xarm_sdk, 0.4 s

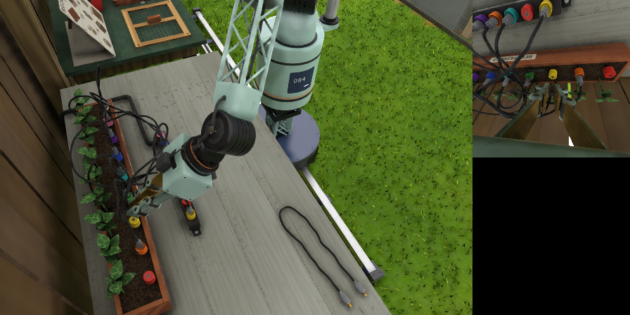R 652 -819 173, -19 -68 -71, 96 -28 1, 13. Camera 1154 -759 930, -57 24 -79, 40 92 0
arm.set_servo_cartesian([651.6, -819.1, 173.1, 179.6, 45.1, 73.6])
arm.set_gripper_position(64)

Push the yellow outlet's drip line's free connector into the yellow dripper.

arm.set_servo_cartesian([651.5, -819.3, 172.9, 180.2, 45.0, 74.1])
arm.set_gripper_position(0)
